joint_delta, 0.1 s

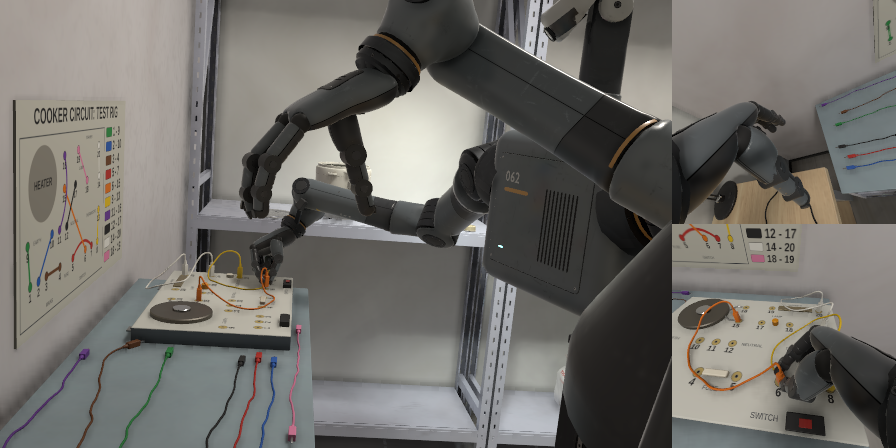R joints -20 55 42 73 88 -75 -3, 331 -692 54, 14 54 -83, 86 -48 -17, 0, tips 8 39 121, 24 52 124, 6 45 63, -14 43 56. L joints 63 71 -31 124 71 -97 60, 545 187 372, 0 0 -100, -100 0 0, 96, tips 17 13 122, 29 -106 123, 6 -107 125, -18 -107 121. Torso joints 690. Base. Camera 769 811 468, -37 -91 -17, -93 36 8

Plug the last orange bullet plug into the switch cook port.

R510496488482498504488500t512525490i498475486m500500500r500500500 L509492492494497495501500 T499
